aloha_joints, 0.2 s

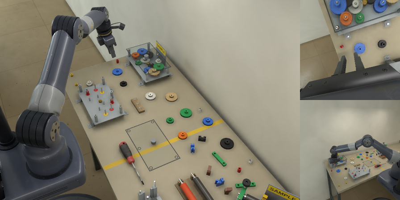R joints -52 68 38 -9 69 54, 494 506 913, 18 -1 -98, 1 -100 1, 26. Torso joints 534. Base. Camera 78 -800 1907, 31 65 -70, 90 -44 -1
[-0.910, 1.187, 0.655, -0.158, 1.203, 0.951, 0.24, 0.534, 0.000, 0.000, 0.000]

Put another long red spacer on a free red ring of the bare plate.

[-0.910, 1.324, 0.448, -0.186, 1.242, 0.952, 0.24, 0.534, 0.000, 0.000, 0.000]
